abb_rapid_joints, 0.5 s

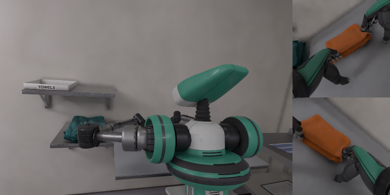R joints 86 33 -76 110 50 -83 72, 528 -11 844, -10 9 -99, 99 6 -9, 75, tips 14 2 124, 21 92 126, 4 92 126, -13 92 122, -28 94 108. L joints 82 69 -73 130 57 -66 64, 485 161 847, -5 -18 -98, -100 7 4, 75, tips 15 -2 124, 21 -92 126, 4 -92 126, -13 -92 121, -28 -94 108. Torso joints 162. Base. Camera -509 410 1354, 95 -24 -19, -22 -97 9
T_ROB_R: MoveAbsJ [86.4,32.9,-76.1,109.8,49.6,-83.5,72.4], vmax, fine, tool0;
T_ROB_R: g_MoveTo 75.0;
T_ROB_R: Set_thumb [14.5,1.7,124.2];
T_ROB_R: Set_index [20.9,91.6,125.8];
T_ROB_R: Set_middle [4.0,91.9,125.6];
T_ROB_R: Set_ring [-12.6,92.1,121.6];
T_ROB_R: Set_little [-27.5,93.5,107.6];
T_ROB_L: MoveAbsJ [81.8,69.4,-72.9,129.9,57.4,-65.8,64.0], vmax, fine, tool0;
T_ROB_L: g_MoveTo 75.1;
T_ROB_L: Set_thumb [14.8,-1.8,124.3];
T_ROB_L: Set_index [21.2,-91.9,125.5];
T_ROB_L: Set_middle [4.1,-91.8,125.5];
T_ROB_L: Set_ring [-12.5,-92.3,121.3];
T_ROB_L: Set_little [-27.6,-93.7,107.6];
Set_torso [161.7];
Set_base [0.0,0.0,0.0];

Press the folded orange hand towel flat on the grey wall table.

T_ROB_R: MoveAbsJ [86.4,32.7,-76.2,109.4,49.9,-83.5,72.2], vmax, fine, tool0;
T_ROB_R: g_MoveTo 75.5;
T_ROB_R: Set_thumb [14.6,1.7,124.2];
T_ROB_R: Set_index [20.9,92.6,124.8];
T_ROB_R: Set_middle [3.9,92.0,125.2];
T_ROB_R: Set_ring [-12.5,92.7,121.8];
T_ROB_R: Set_little [-27.4,93.7,107.7];
T_ROB_L: MoveAbsJ [81.7,70.5,-72.6,129.9,58.1,-65.2,63.2], vmax, fine, tool0;
T_ROB_L: g_MoveTo 74.7;
T_ROB_L: Set_thumb [14.9,-2.1,124.3];
T_ROB_L: Set_middle [3.7,-92.3,125.5];
T_ROB_L: Set_ring [-12.7,-92.3,121.3];
T_ROB_L: Set_little [-27.6,-93.8,107.1];
Set_base [-0.1,0.0,0.0];
